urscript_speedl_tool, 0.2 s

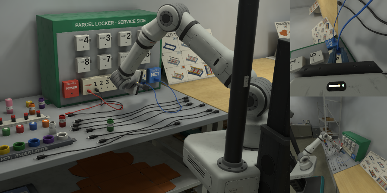R -2 520 1699, 42 33 85, -24 94 -24, 14. Base. Camera 618, 1 33 95, 100 -2 0

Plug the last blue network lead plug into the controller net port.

speedl(in_tool([0.004, -0.007, 0.150, 0.80, 0.08, -0.21]), a=5)
rq_move(255)
set_base([0.000, 0.000, 0.00])
